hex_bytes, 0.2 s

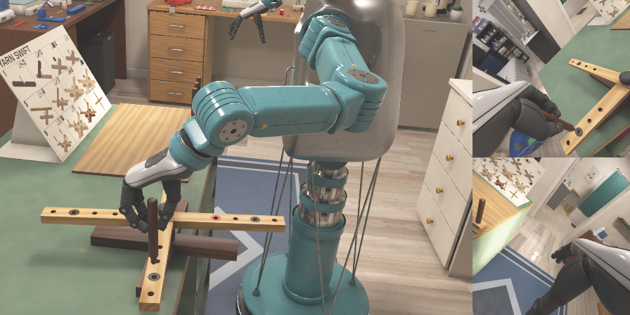R 75 420 1786, 0 100 0, -98 0 19, 96, tips 15 -12 123, 21 106 124, 4 106 125. L -96 448 633, 3 100 -1, 100 -3 -6, 8, tips 15 -34 124, 24 -55 125, 6 -59 125. Base. Camera 1436, 4 46 89, 100 -8 0

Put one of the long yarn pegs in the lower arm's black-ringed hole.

80080080080080080000080080080080080080080080080080380D8C2800800800FFF800800800800800800800800800800800800
